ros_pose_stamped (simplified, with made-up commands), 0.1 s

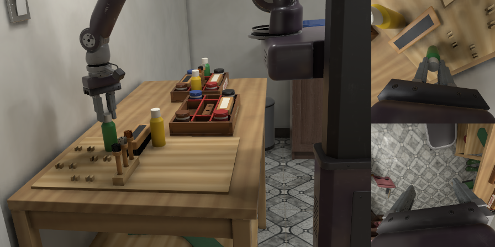R 311 -158 354, 0 0 -100, 0 100 0, 94. L 139 662 114, 0 -1 -100, -66 75 0, 27. Base. Camera -994 297 480, 94 11 -33, 9 -99 -8
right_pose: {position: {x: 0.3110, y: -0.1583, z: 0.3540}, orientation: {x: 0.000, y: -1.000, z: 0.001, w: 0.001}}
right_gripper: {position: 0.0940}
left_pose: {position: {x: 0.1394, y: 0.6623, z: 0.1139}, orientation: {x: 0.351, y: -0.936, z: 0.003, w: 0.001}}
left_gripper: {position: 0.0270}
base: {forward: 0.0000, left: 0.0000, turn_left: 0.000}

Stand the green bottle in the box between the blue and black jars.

right_pose: {position: {x: 0.3109, y: -0.1584, z: 0.3540}, orientation: {x: 0.000, y: -1.000, z: 0.000, w: 0.001}}
left_pose: {position: {x: 0.1406, y: 0.6617, z: 0.1207}, orientation: {x: 0.351, y: -0.936, z: 0.004, w: 0.000}}
left_gripper: {position: 0.0000}
